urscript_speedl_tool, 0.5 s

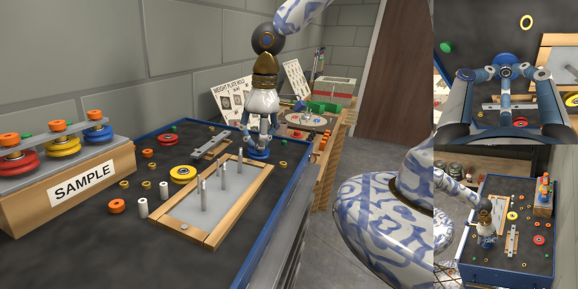R 112 264 597, -1 100 0, -86 0 -50, 21, tips 0 -19 146, 17 10 147, -14 9 147. Base. Camera 295, 0 41 91, 100 -1 0

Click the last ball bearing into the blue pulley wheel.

speedl(in_tool([-0.001, 0.000, 0.001, 0.00, 0.00, -0.04]), a=5)
rq_move(210)
set_thumb([0.000, -0.012, 0.003])
set_index([0.013, 0.007, 0.003])
set_middle([-0.010, 0.007, 0.004])
set_base([0.000, 0.000, 0.000])
